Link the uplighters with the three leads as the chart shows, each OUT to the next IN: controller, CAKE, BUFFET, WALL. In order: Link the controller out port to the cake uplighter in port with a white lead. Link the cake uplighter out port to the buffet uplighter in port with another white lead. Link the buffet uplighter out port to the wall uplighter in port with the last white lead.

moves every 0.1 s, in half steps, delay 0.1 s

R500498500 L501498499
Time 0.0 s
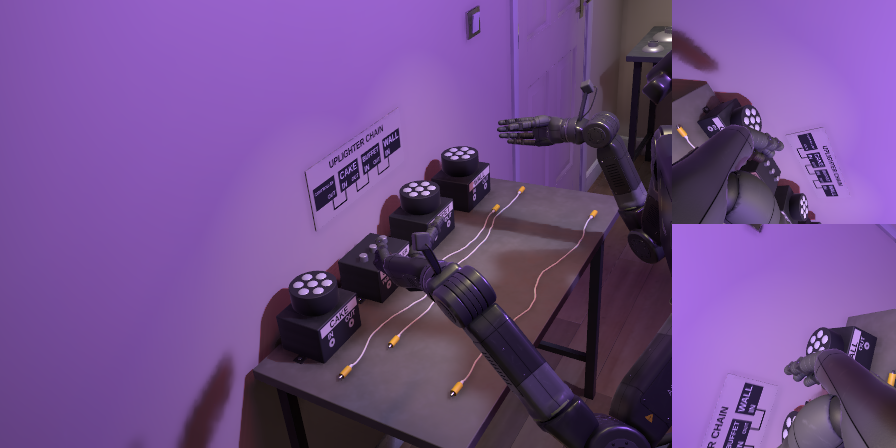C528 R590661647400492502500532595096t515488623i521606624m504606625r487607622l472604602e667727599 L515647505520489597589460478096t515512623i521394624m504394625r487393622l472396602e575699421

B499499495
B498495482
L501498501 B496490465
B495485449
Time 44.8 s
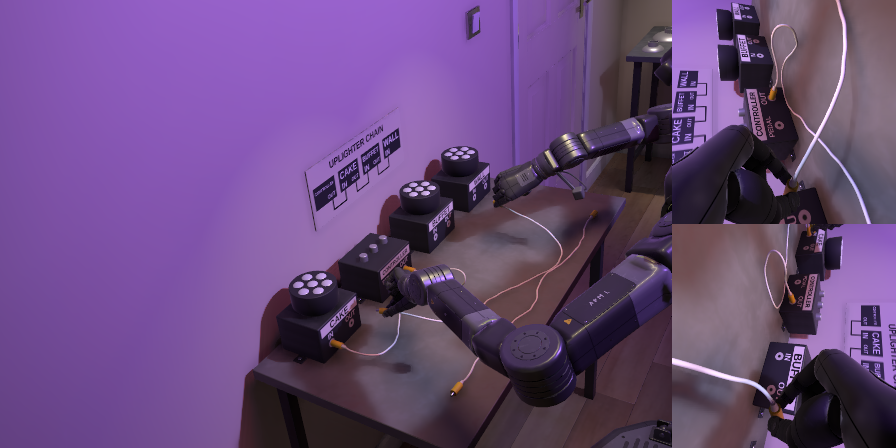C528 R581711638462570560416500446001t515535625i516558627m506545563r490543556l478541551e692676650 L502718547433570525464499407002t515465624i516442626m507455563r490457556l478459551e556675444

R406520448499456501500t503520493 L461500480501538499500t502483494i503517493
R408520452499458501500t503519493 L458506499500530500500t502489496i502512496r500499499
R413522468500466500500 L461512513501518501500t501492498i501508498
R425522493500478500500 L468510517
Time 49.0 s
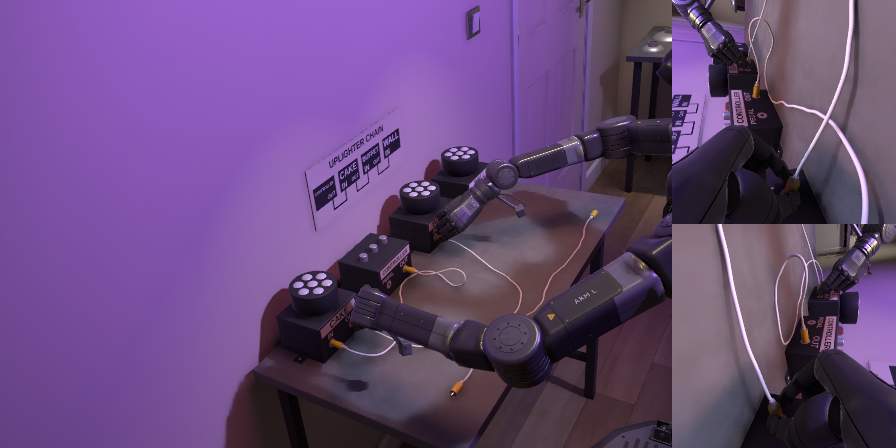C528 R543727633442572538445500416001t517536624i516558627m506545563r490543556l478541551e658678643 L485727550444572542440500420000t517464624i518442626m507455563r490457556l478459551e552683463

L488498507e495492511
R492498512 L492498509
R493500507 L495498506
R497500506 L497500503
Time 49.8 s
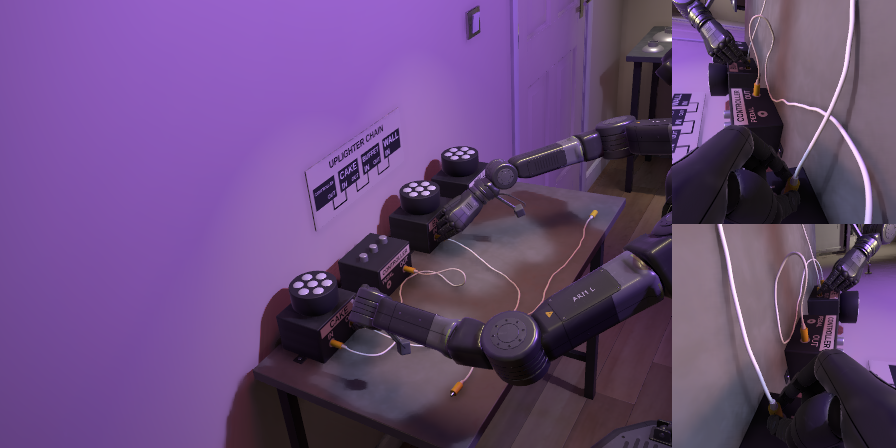C528 R543727633442572538445500417001t516536624i516558627m506545563r490543556l478541551e659678643 L484727551444572541440500420001t516464624i518442626m507455563r490457556l478459551e552682463

L507498498t503477491
L507498498
Rt500518493i503479492l501501500
Rt500521492i504477490
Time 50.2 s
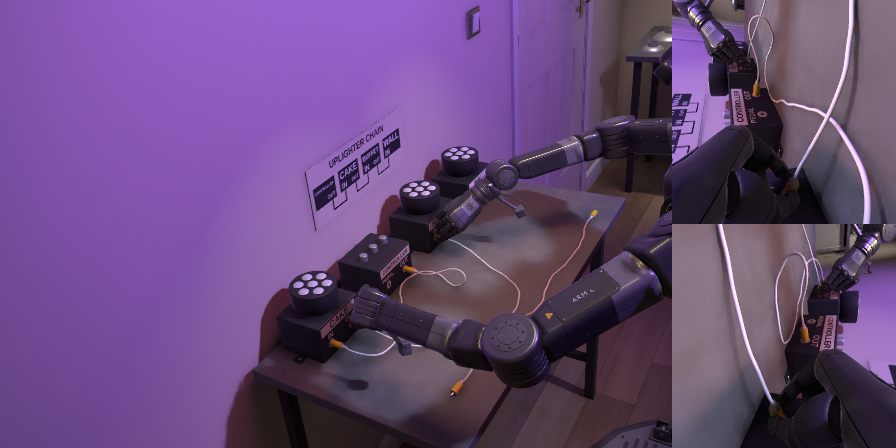C528 R543727633442571539445500417001t516536624i516558626m506545563r490543556l478541551e659677643 L484727551444571541441500419001t515464624i517442626m507455563r490457556l478459551e552682462

Rt501519493i504479492
Rt500512497i502487496 Lt503482494i502519493
Rt500504499i500496499 L504498498t501494498i500507498
R501498499t500499500i498500500 Lt500501500i500499500
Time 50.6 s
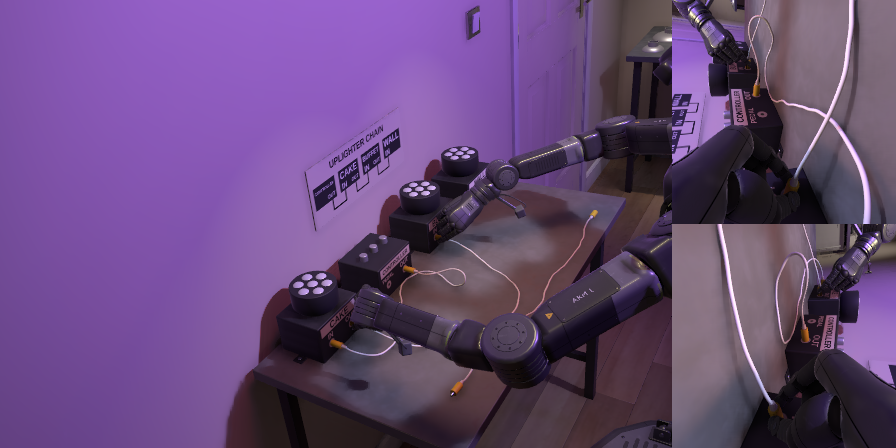C528 R543727633442571539445500417002t515535625i517558627m506545563r490543556l478542551e659677643 L485727551444571542441500419001t515465624i517442626m507455563r490457556l478459551e552682462

Ri499501500 L503498500t500501500
R500494500t501499499i499502499 L501494499t500502500i500498500
R504486498t500498499i499502499 L506486497i500498500
R511474494t500495500i499507499m500500502r500499501l500499501 L510474493t501505499i500494499m500501502r500501501l500501501
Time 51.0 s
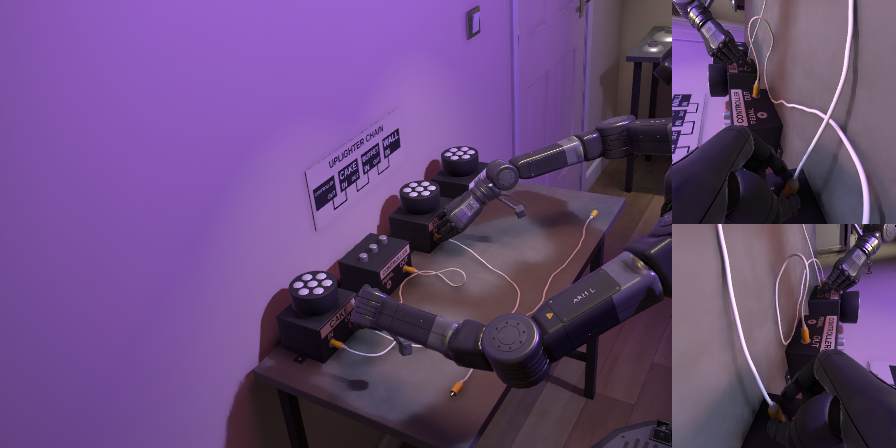C528 R543727633442572539445500417005t515533624i515560626m506545563r490543556l478542551e659677643 L485727551444572541441500420005t515467624i517439626m507455563r490457556l478459551e552682462

R526458484t500490500i499510499m500501504r500500503l501498503 L526458484t500507500i499492499m500501506r500500503l501502503
R543448474500502500500t500494500i499507499m500500505r500499504l501498506 L541446470500498500500i498494499m500502507r500501504l500502505
R568452474500512500500i500503500m500498507r500497505l501498505 L557452457500486500500m499501507r500503505
R589466481500524500500t500501500r500498506l500499502 L563466450500472500500m499500506r500502506l500500502
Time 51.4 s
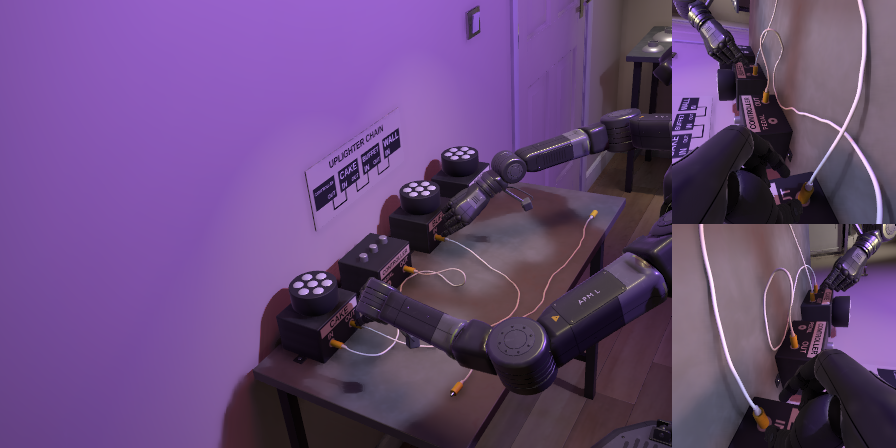C528 R547721630442571539444500417016t515525624i515568625m507546567r490543559l479540554e663674646 L488721548444572541441500419014t515473624i516433625m507456568r490458559l479461554e553679455

R593482497500534500500m500500503r500500503l500500502 L561484453499464499500l501500502
R588492511499540499500m500500502r500500503l500500502 L551488460500460500500r500499503
R583496520499542499500m500500502r500500502 L543496463501460499500r500500502
R581498521500542500500m500500502l500500502 L541496465501458499500m500500501l500500502e521470457
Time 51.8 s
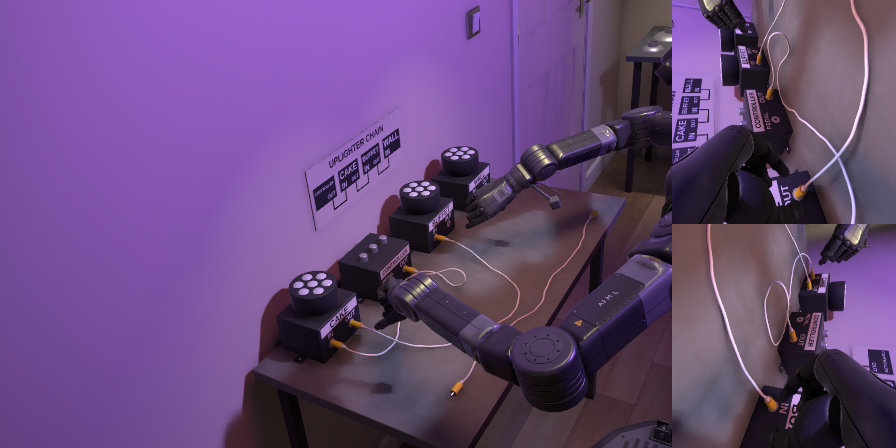C528 R566717629452572551427500431015t515526624i515568626m507544572r490541564l479539558e677676649 L499717537435572526462499408015t515474624i515432625m506457573r490460565l479461557e558672439

R580496520499542501500m500500502 L541498465501458499500
R580496520499544501500 L541494465500458500500l500500502
R581496521500544500500 L540496463500458500500
R583498520501542499500 L536494465500456500500
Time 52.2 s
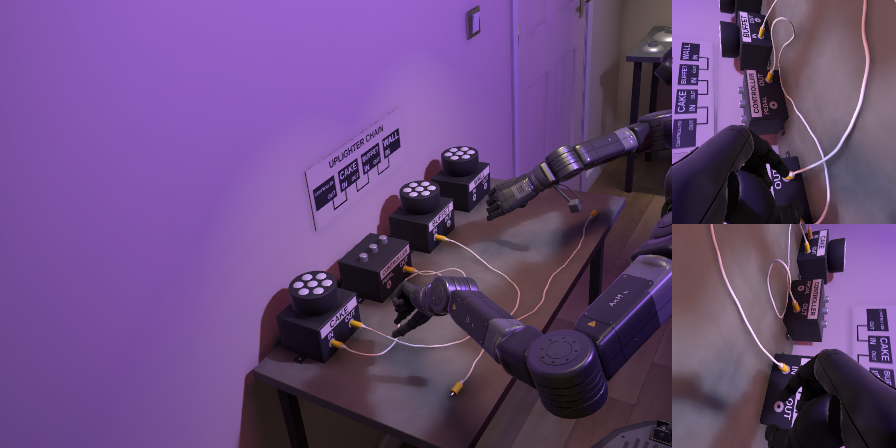C528 R581716633467572561411499454015t515526624i515568626m507543574r490541565l479539559e688680649 L507717530431572508487500401015t515474624i515432625m506457574r490460566l479461559e563668431

R583498520500542497500 L536496465500456500500
R581498518499542499500 L536494465500456500500
R580498520499544499500 L537496463500456500500
R579498521500542500500e528496499 L537496463500456500500
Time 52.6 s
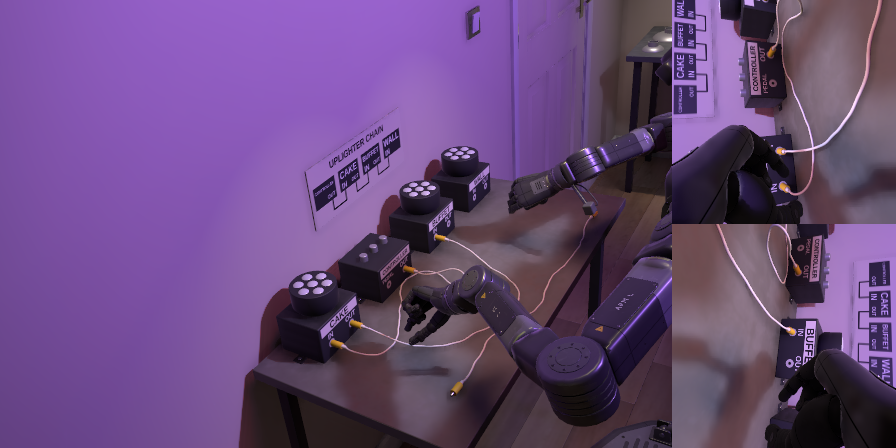C528 R597716637485572567402499479015t515526624i515568626m507543574r490541565l479539559e695681648 L513716522432572489515500401015t515474624i515432625m506457574r490460566l479461560e565669428

R580500523500542500500e528494499 L537498463500458500500
R581500521500542497500e527492501 L537496463500458500500
R581500521500544497500 L537496463500458500500
R580496523500544497500 L536496465500458500500
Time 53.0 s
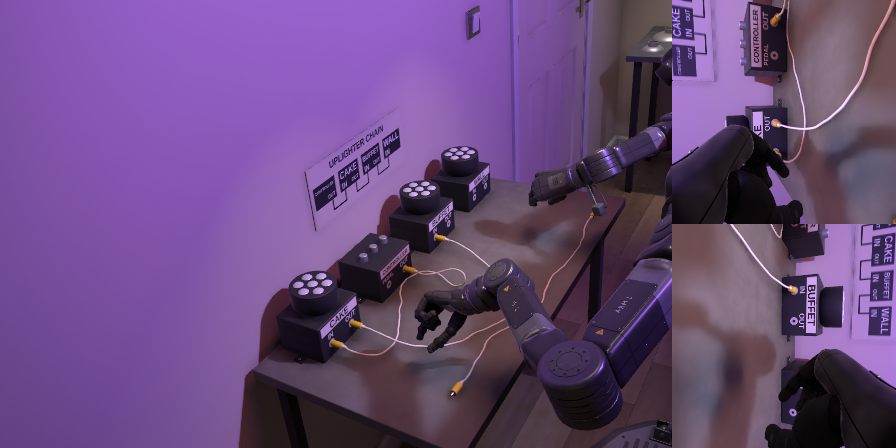C528 R613716641504573569400499507015t515526624i515568626m507543574r490541565l479539559e702680648 L520716514437572471542500409015t515474624i515432625m506457574r490460566l479461560e566671428

R580498523499544499500 L534498463499458499500
R580498523499542499500 L534498463499456499500
R580498523499542499500 L534502463499458499500
R581500524500542497500 L533512465499460499500e492524520
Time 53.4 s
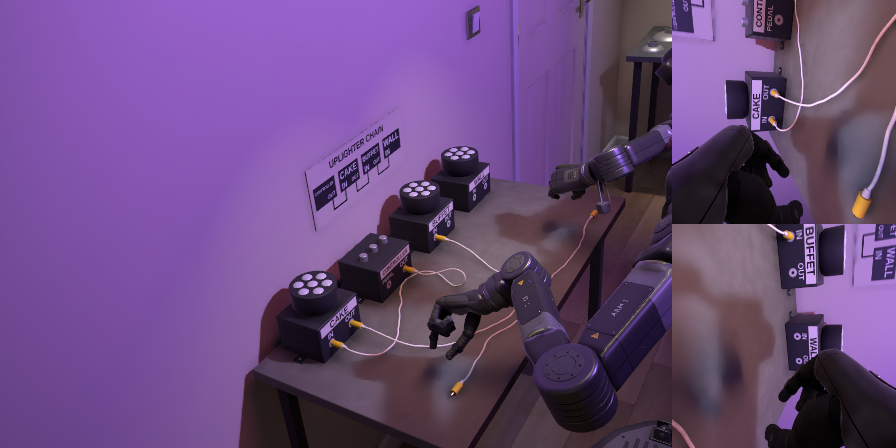C528 R629716645523573564406499534015t515526624i515568626m507543574r490541565l479539559e707678648 L527715507448573456565501424015t515474624i515432625m506457574r490460566l479461560e565675430

R579502524501542499500 L526534472499470499500e496522516
R573510522501540499500 L516554482499480499500
R556532517500530500500 L508556491499490499500
R534554510499518499500 L503542497
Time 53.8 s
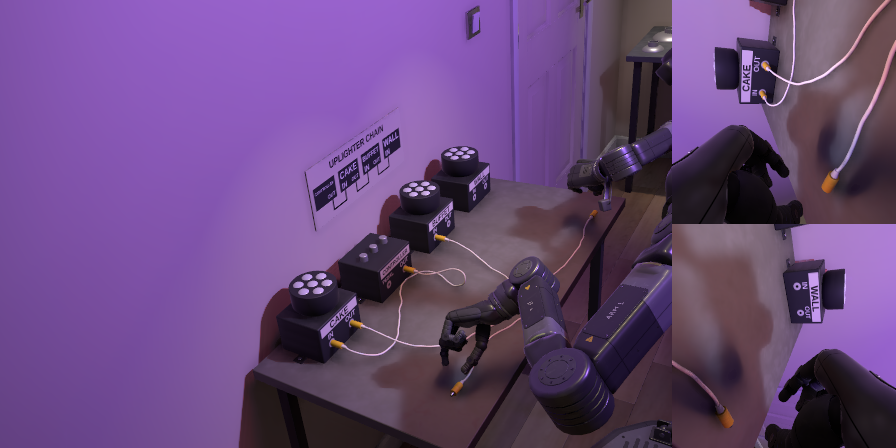C528 R644717649539573556418500558015t515526624i515568626m507543574r490541565l479539559e713676647 L532722501457573447578500437015t515474624i515432625m506457574r490460566l479461560e565679433

R516556504 L500522500
R506542500 L500508500500500500500
R501522499
hold
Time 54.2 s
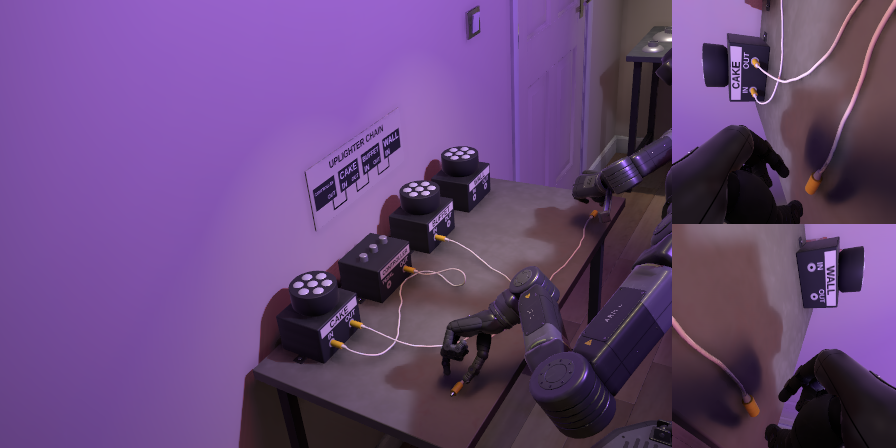C528 R647725650542573553421500562015t515526624i515568626m507543574r490541565l479539559e715678646 L532727501458573446578500438015t515474624i515432625m506457574r490460566l479461560e565682434

hold
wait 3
R497498500
L497500500
R497498500
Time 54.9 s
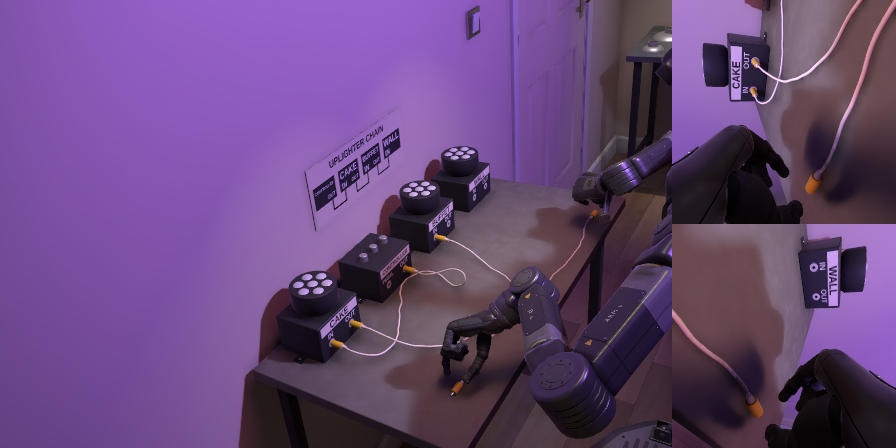C528 R647727650542573554421500562015t515526624i515568626m507543574r490541565l479539559e715679645 L532727501458573446578500438015t515474624i515432625m506457574r490460566l479461560e565682434

hold
L500498500
hold
R499500499
R499508499 L501506501
R498516496 L503516503
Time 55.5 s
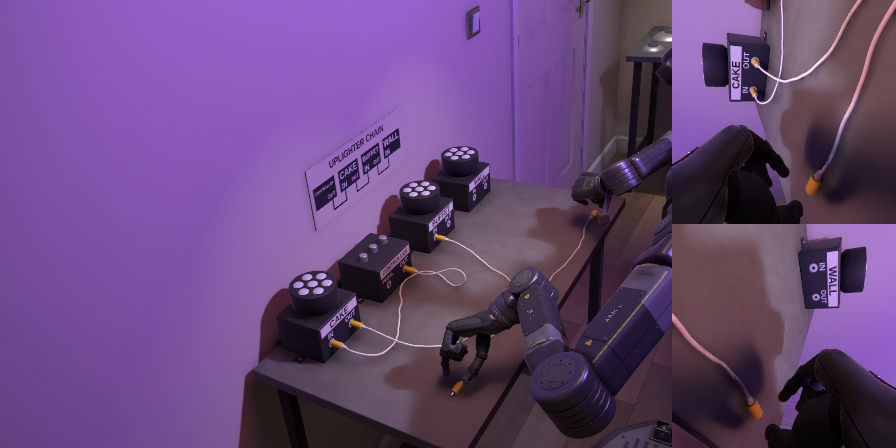C528 R647727650542573554421500562015t515526624i515568626m507543574r490541565l479539559e715679645 L531727501458573446578500438015t515474624i515432625m506457574r490460566l479461560e565682434

R498530496 L504532501499498501500
R500536497501500501500 L504538501
R501534499 L504534501
R501522499e496504499 L501522501
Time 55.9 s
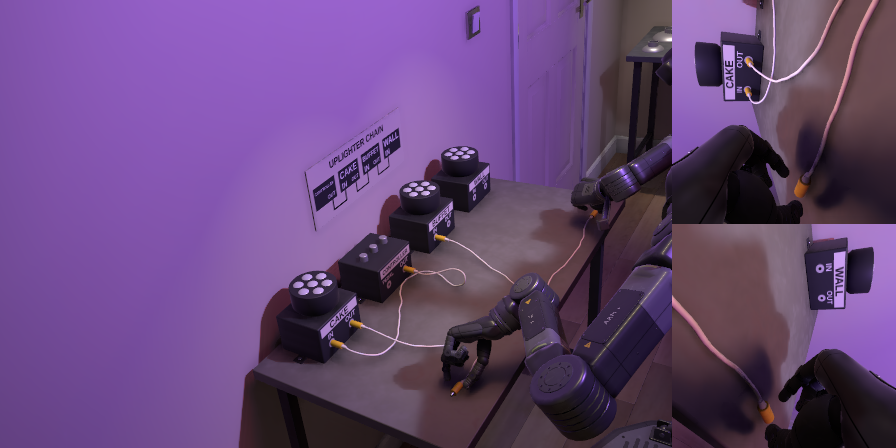C528 R647732649542573554421500562015t515526624i515568626m507543574r490541565l479539559e714681645 L532732502458572445579500438015t515474624i515432625m506457574r490460566l479461560e566684435

R499512499 L500510500
R500504500 L500504500
hold
Rt501500500 Lt501496500i501503500
